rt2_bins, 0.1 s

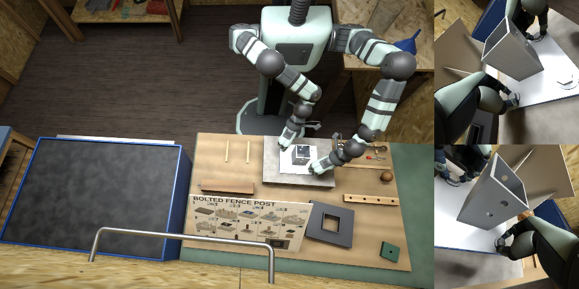R 457 6 92, 0 -1 -100, 86 -51 1, 5, tips 9 27 104, 14 53 105, 6 38 53, -9 36 47. L 552 126 93, 0 -1 -100, -44 90 -1, 5, tips 16 -28 104, 13 -53 105, 6 -38 53, -9 -36 47. Base. Camera 889 -161 1136, -38 -12 -92, -10 99 -9

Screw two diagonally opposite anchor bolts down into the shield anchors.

0 128 129 127 129 129 167 236 128 128 128 128 128 128 128 128 128 128 128 128 128 128 128 128 128 168 237 128 128 128 128 128 128 128 128 128 128 128 128 128 128 128
